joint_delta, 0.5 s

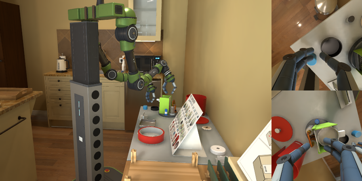R joints -5 10 105 -42 -100 -116, 534 -261 204, 1 -3 -100, -30 95 -3, 35, tips 0 -27 145, 12 26 147, -12 26 147. L joints -21 20 70 38 -76 107, 553 -31 74, -1 1 -100, 1 -100 -1, 14, tips 0 16 146, 12 -16 146, -12 -15 147. Torso joints 758. Base. Camera -973 -1413 656, 68 70 -23, 72 -69 1

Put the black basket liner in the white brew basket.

R664573400522551484499t500500500i500500500m500500500 L490517452507533481499t500500500i500500501m500500500 B500500500
